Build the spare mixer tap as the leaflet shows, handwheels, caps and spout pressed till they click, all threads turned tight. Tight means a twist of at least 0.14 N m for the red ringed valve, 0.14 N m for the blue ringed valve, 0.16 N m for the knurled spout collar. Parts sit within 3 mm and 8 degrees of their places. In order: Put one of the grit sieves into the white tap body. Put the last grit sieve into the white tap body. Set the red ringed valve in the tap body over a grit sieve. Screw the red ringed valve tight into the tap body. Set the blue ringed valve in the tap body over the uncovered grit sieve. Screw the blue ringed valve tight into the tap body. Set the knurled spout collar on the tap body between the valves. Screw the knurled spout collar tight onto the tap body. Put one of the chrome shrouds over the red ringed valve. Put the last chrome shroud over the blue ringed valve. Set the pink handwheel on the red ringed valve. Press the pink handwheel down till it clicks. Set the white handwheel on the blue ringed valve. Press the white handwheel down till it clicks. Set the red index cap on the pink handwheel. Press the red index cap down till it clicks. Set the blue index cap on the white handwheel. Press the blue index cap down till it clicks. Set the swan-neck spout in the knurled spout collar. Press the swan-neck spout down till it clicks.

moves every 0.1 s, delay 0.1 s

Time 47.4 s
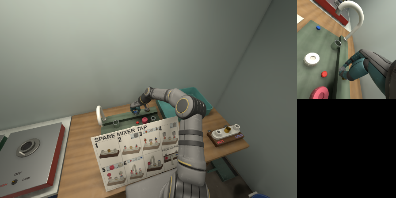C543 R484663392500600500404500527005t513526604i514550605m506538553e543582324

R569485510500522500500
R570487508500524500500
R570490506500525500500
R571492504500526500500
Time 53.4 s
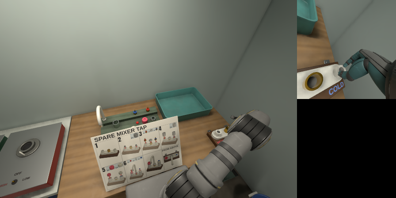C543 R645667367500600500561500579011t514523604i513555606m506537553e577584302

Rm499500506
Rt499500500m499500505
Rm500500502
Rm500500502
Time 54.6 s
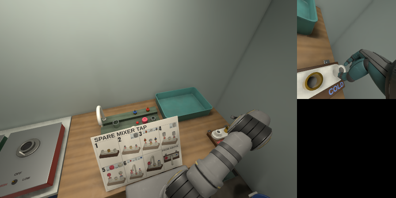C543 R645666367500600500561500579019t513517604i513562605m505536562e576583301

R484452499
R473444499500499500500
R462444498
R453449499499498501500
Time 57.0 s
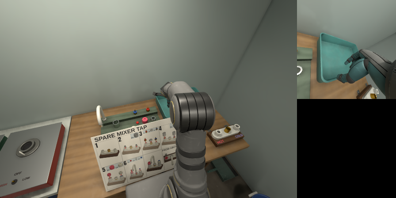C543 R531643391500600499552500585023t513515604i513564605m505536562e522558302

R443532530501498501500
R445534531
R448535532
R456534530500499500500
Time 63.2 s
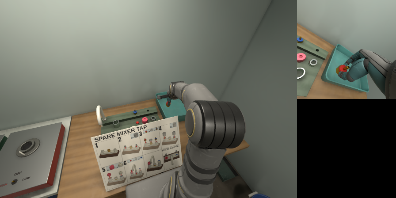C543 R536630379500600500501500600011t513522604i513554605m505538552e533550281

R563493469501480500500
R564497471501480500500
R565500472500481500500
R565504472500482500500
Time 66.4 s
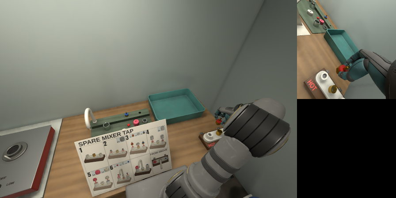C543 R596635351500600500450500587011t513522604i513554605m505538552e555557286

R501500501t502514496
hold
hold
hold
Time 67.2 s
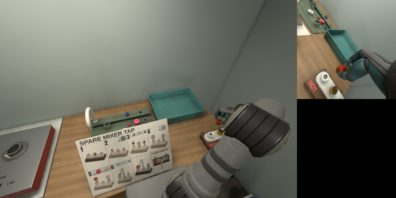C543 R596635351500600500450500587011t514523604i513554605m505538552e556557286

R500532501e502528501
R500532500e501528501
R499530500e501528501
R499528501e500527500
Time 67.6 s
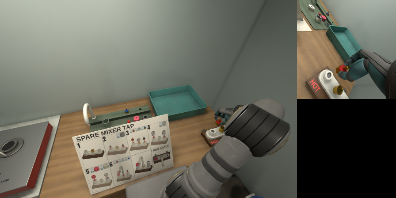C543 R596637351500600500450500587011t514523604i513554605m505538552e556557286

R499526501e500527500
R500525501e500527500
R500524500e499526499
R500520500e498525499
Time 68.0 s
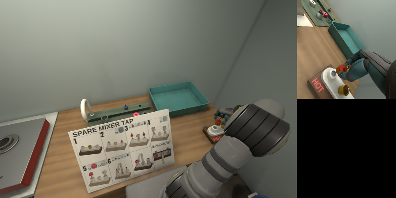C543 R596637352500600500450500587011t514523604i513554605m505538552e556557286

R499513500e498518499
hold
hold
hold
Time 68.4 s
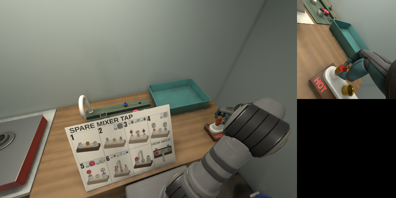C543 R596635351500600500450500587011t514523604i513554605m505538552e556557286

hold
R501502501
R502503502
R502504502
R501505502
R500507501
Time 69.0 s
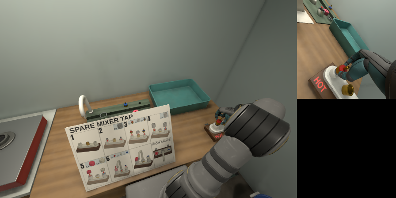C543 R597636352500600500450500587011t514523604i513554605m505538552e557557287

R499507500
R499507500
R499507500
R500505501
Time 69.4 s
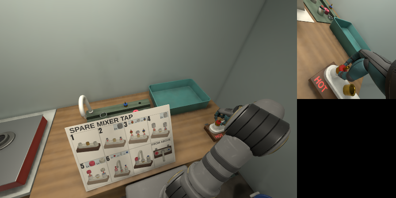C543 R597639352500600500450500587011t514523604i513554605m505538552e557558287

hold
R500500501
hold
hold
R500500500
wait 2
R500500500500510500500t501517495i502484495
R500500501500523500500t502523491i503478491
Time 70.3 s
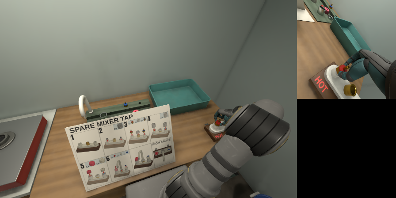C543 R597639352500600500450500587010t514523604i513554605m505538552e557558287

R500500501500539500500t502524491i504477491
R500500501500552500500t502525491
R500500501500560500500
R500501500499562500500
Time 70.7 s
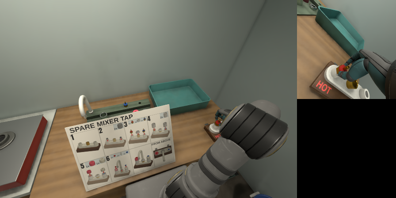C543 R597639352500600500494500600010t514523604i513553605m505538552e547553283

R500501500500555500500
R500501500500545499500
R500501501501538499500
R499501501500534500500
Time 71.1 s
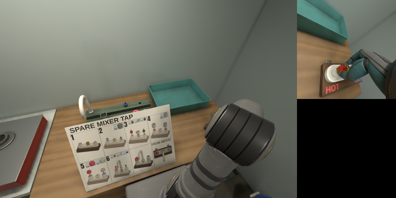C543 R597639352499600499553501585010t513524604i513554605m505538552e539550280

R499501501500533500500i504476490e486500509
R500501501499535500500
R500501501499541499500
R500500502499547499500
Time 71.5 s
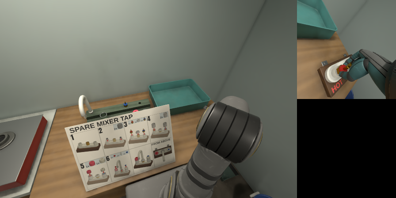C543 R596639352498600500582501558009t510524604i517554606m505538552e535551283

R501500502499554498500
R501500501499560498500t510523491i499476489
R501500501499565499500
R500500501499568499500
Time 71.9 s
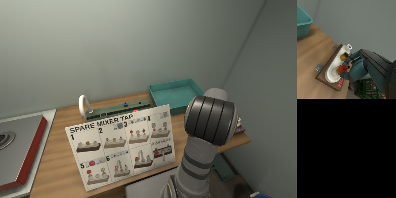C543 R597639352499600501600501499009t509524604i517553605m505538552e531554295

R500501501499569500500t510525490
R499501501499569500500
R499501501499569501500
R499501502499568501500
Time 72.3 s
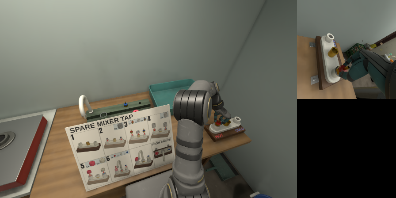C543 R597639352501600502569501428010t512523604i515554605m505538552e532566312

R500501502499567501500
R500501502499565501500
R500501502499556501500
R500501501499545501500
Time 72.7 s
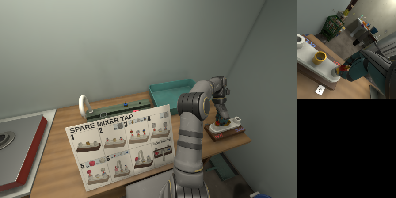C543 R597639352501600501500501400009t514524604i515555605m505538552e542579322

R500501501500529501500t506523491i502476490
hold
hold
Rt506523491i501475489
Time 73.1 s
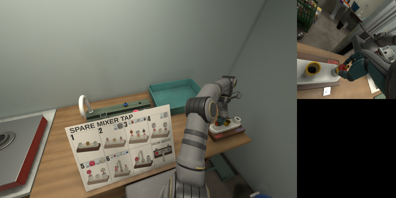C543 R596639352501600500467501406009t514524604i517555606m505538552e547582323

hold
hold
R500500501500500500500t503523491i505477491
hold
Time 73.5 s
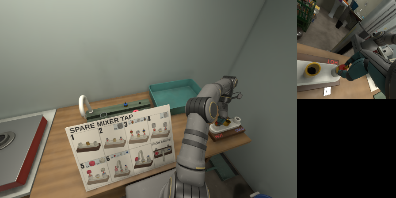C543 R596639352501600500467501406009t518525604i512555605m505538552e547582323

hold
R501500500t501523491
Rt500516494i503483494
R501500500500499501500t500505499i501495499
R502500501500498501500t500499500i500501500
Ri500501500
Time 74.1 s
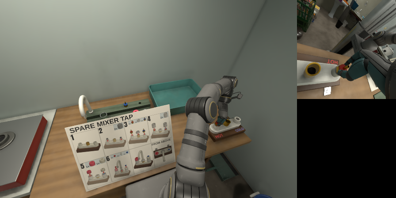C543 R597639352501600501467501406011t518524604i512557606m505538552e547582323

R501501500499498501500t501498500i500501500
R500501500499498501500t500497500i500501500
R500501500500495501500t499493500i500505499m500499502
R500500500500487500500t497492500i501508499m500500505
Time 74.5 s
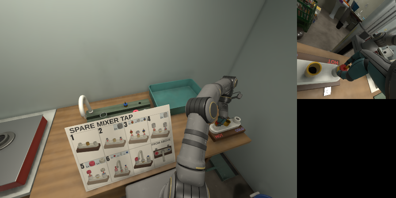C543 R597639352500600500470500405015t518521604i512560605m505537553e547582323

R500500500500476500500t496493501m500500506
R499500501500460500500i500503500m500500505
R499500501500448500500m500500505
R499499500500439500500t499500500i500499501
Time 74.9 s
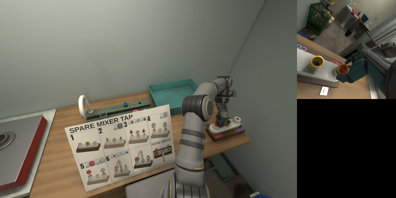C543 R597639352500600501516501401025t514514605i512566605m505537560e540577321

R500499500500435499500m500500503
R500500500500433499500t499500499
R500501501500432499500
R499501501499432500500t499500500
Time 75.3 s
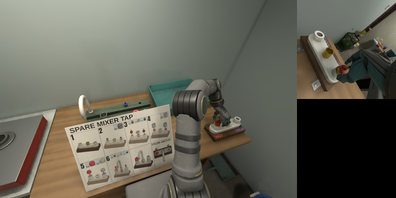C543 R597639352500600501575501433024t513514604i513565606m505537562e530564310

R499501501499432500500m500500501
R499502501500432500500
R499502501500433500500m499500502
R499502501500439500500
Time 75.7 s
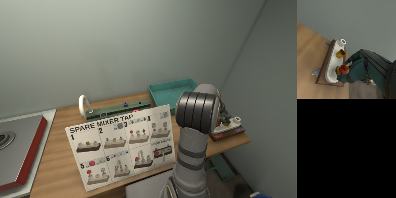C543 R597640352499600500600501506024t513514605i513565606m505537562e530553293

R499502501500445500500
R499501501501451500500m500500502
R500501502501458500500
R500501502501464499500e517499486
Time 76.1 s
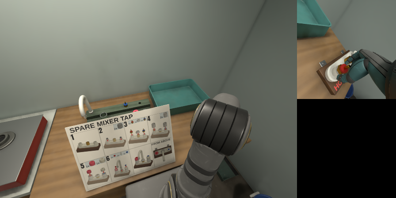C543 R596640352499600500578501562024t513514605i513565606m505537562e535551283

R501501502500467499500
R500501502500467500500
R500501503500466501500m501500502e520503495
R500500503500458501500
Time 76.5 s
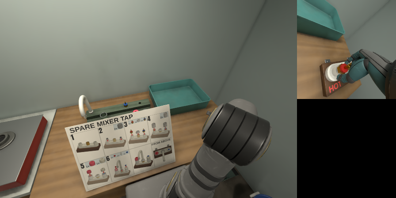C543 R597640351499600499550501587024t513514605i513565606m505536563e541551280

R500500503501447500500
R500500503501437500500
R500500502502432500500
R500500501501431500500
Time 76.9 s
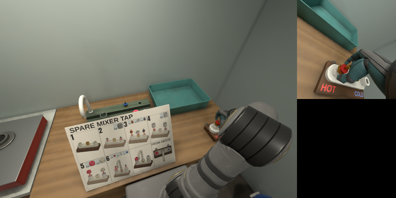C543 R596640352500600499486501599024t513514605i513565606m506536564e553555282

R500501500501432500500m500500499
R500501499500432500500
R500501499500432500500
R500501499500432500500
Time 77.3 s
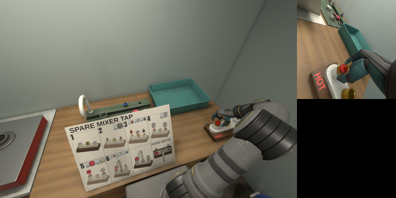C543 R597640352501600500419501559024t513514605i513565606m506536563e567565289

R500501500499433500500
R500501500499434500500
R500501500499436500500m499500499
R499500500499444500500
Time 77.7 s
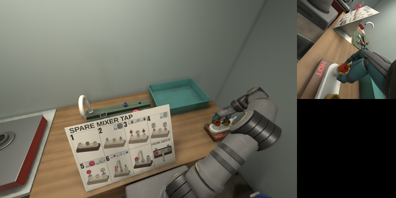C543 R597641352501600500401501485024t513514605i513565606m505536563e573577300

R499500500499455500500
R499499500500470500500
R500500500500484500500m500501500
hold
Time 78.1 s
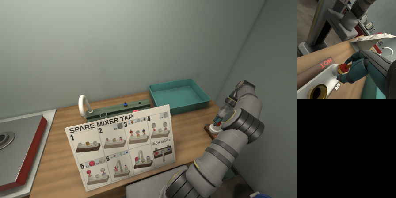C543 R597641352500600500416500446024t513514605i513565606m505536562e572582306

R500500500
Rm500500501
hold
Rt500504500i500495500
R500499500500501500500t500510500i500490500
Rt500512500i500487500
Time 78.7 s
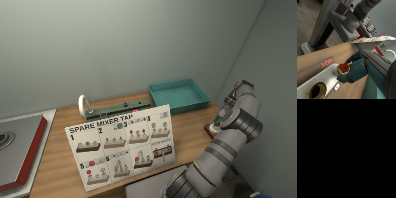C543 R597641352501600500416500445021t513516605i513562606m505536562e572582306

R500500500500502500500t500511500i500493500
R500500500t500502499i501494498
R500500500500502500500t501509496i502487495m500500498
Rt502515494i503480493m500500497
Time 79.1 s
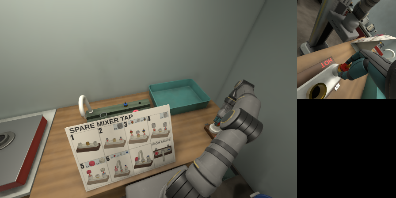C543 R597641352501600500415500447013t513522605i513558606m505537562e572582306

R500500500500502500500t502520493i503477492
R500499500500505500500t502522492i504476490m500500497
R500499500501514500500
R500499500501526500500m500500497
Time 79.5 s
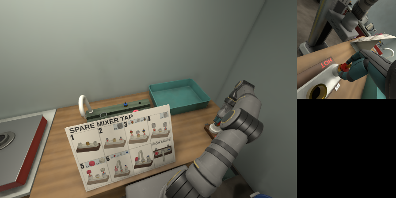C543 R596641352500600500413500450011t512523604i515556605m505537559e573582305

R501499499500542500500t504521492
R501499500500555500500t507521492m501500497
R500499500500564500500
R500499500500568500500t510521493i497477491m500500498
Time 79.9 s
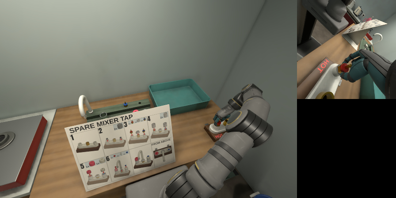C543 R596641352501600500400501505009t508524603i520555605m506537555e573575297

R500499500500570500500t511521493m500500498
R500499500500571500500
R500499500501571500500t512522491i497478490m500501498
R499499499501571500500
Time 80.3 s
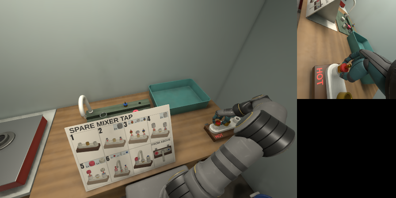C543 R597641352500600499427501568010t510523604i520554605m505537554e564562286

R499499499501571500500
R498499499500569500500t511524491
R498499499500565500500
R497500499500560500500t512524491i496478490
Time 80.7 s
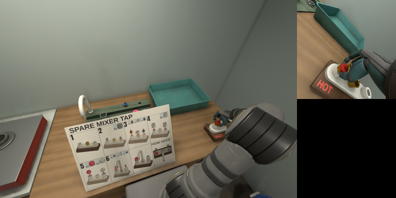C543 R597641352500600499499501600011t511522604i521554605m505538552e549553281

R497499500500552500500
R497499501501544500500t513524491i496477490
R497499502501537500500
R496499503501534500500e480498510
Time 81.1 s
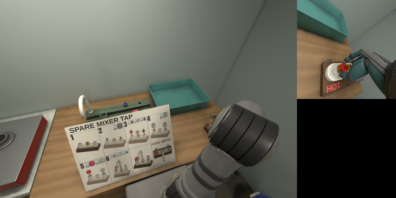C543 R597641351499600499555502584011t514523604i519555605m505538552e540551281

R496499503501533500500
R496500503500536499500
R497499503500544499500
R498499504500551498500t507522491i499476490
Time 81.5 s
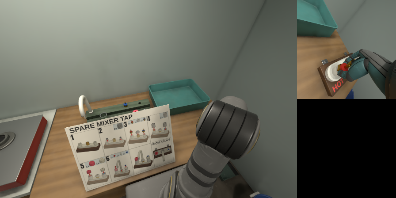C543 R597641351498600499583502556011t517523604i518556605m505538552e534551285

R499499504500558498500
R499499504500564498500
R499499504500568499500i501478491
R499499505500569499500
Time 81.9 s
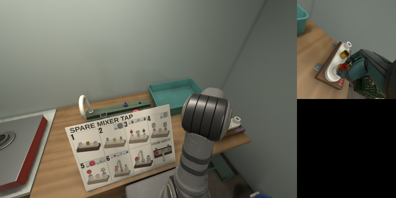C543 R597641351499600500600501492011t520522604i515554605m505538552e530556299

R499499505500570499500t503524491i502481492
R499499504500570499500
R500499503500570500500t500522492i503481493
R500499503500570500500
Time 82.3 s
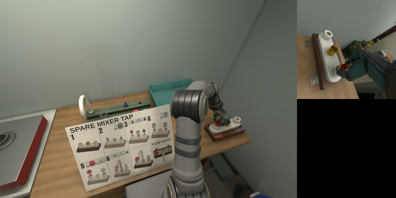C543 R597641351500600500555500417010t520524604i512555605m505538552e532568315

R501500502500568500500i504479492
R501500502500566500500
R501500501500558500500
R501499501500547500500t500520492i503477491
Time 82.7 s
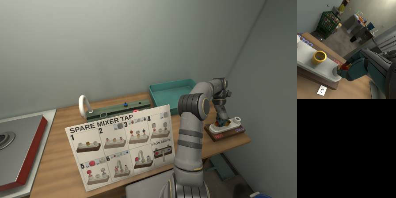C543 R597641352501600500490500400010t519524604i513556605m505538552e544581323

R501499501500530501500
R501499501500516501500
hold
Rt499520493
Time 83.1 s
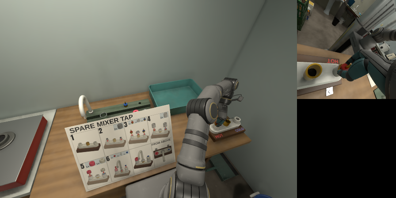C543 R597641352500600500458500409010t519524603i512556605m505538552e549585323

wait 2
Rt499512496i502486495
R501499501501499499500t500502499i500497499
R501499501501498499500t500499500i500501500
R500499500t500498500i500501500
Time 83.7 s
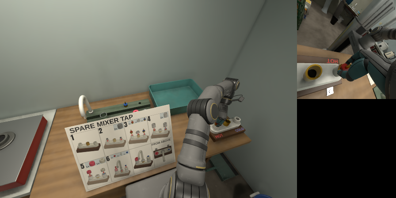C543 R597641352500600500457500410012t518524603i512558605m505538552e549584323

R500499500500498500500t500498500i500501500
R500500500500496500500t500498500i500501500
R500500500500488500500t498493501i500506500m500499503
R500500501500477500500t497493501i501507500m500499505
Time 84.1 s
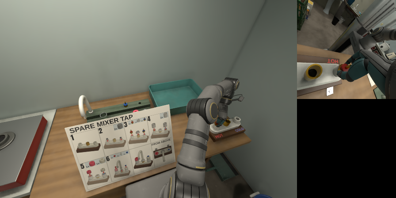C543 R597641352501600501460501408015t518521604i512560605m505538552e548584323

R500500500500463500500t496494501i501504500m500498506
R500500500500450500500m500500508
R500501500499440500500t497499500i500499500m500501508
R501501500499435500500m500501508e465462476
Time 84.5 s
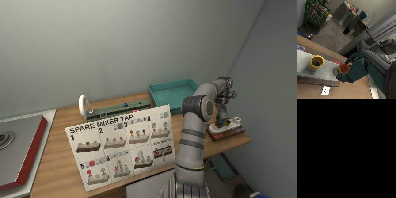C543 R597641352500600501503501400023t514514605i513565605m505536557e538577321

R502501500499432500500m500501507
R501500500500432500500m500502506
R501500501500432500500t500499500
R500500501500432500500
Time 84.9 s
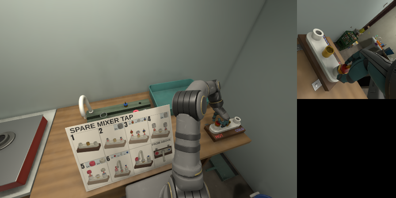C543 R597641352500600501572501430023t513515605i513565605m505537565e530563310

R500500502500432500500m499501503
R499501502500432500500
R499501502500435500500
R498501501500438500500m500500499
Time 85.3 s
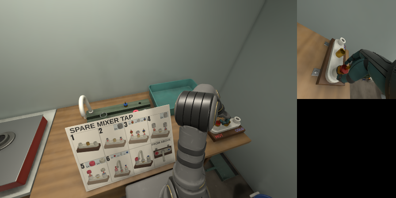C543 R597641352499600500600501502025t513514605i513565605m505538567e531553293

R498500501500446500500
R499499501500455500500m500499498
R500499502500462499500
R501499501500466499500m500499498
